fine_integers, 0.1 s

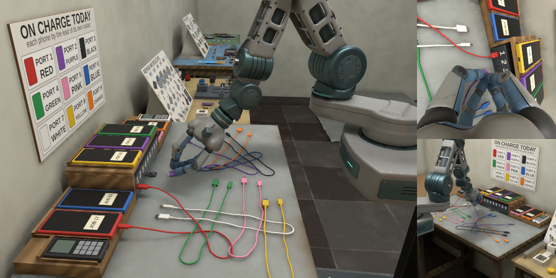R 610 71 75, 65 24 -72, 54 -82 22, 11, tips 0 -20 158, 7 0 157, 0 10 158, -6 0 154. Base. Camera 433 862 530, 11 -90 -42, -99 -12 0
61010,7060,7523,-27442,-9501,-11731,1149,0,-2010,15803,704,0,15736,0,1039,15829,-609,0,15397,0,0,0

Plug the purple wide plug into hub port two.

62355,7633,6813,-28496,-7135,-11547,0,0,680,14114,-2883,0,12840,0,-2757,12831,2317,0,13038,3,1,-2
